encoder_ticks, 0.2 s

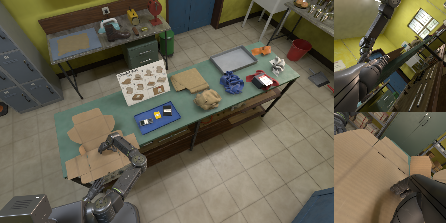R joints 59 43 -74 80 104 -60 -67, 516 -154 833, 1 3 -100, 0 100 3, 81, tips 13 -9 103, 18 88 105, 3 90 105, -11 90 102, -23 88 85. L joints 12 30 -87 97 -94 -37 117, 292 -67 725, 49 -52 -69, -47 51 -72, 25, tips 47 -87 62, 23 -121 81, 3 -129 86, -15 -121 82, -33 -101 74. Torso joints 727. Base. Camera -70 -502 2177, 51 -12 -85, -25 -97 -1
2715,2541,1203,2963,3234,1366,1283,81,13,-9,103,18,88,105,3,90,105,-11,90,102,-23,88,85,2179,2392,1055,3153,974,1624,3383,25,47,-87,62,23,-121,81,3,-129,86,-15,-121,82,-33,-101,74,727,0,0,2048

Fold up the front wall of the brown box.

2715,2531,1191,2952,3219,1363,1290,70,14,-6,104,18,90,104,4,85,108,-10,90,103,-24,88,86,2193,2402,1079,3180,1030,1662,3341,25,46,-87,63,22,-121,81,3,-128,86,-15,-121,82,-34,-103,72,727,0,0,2048
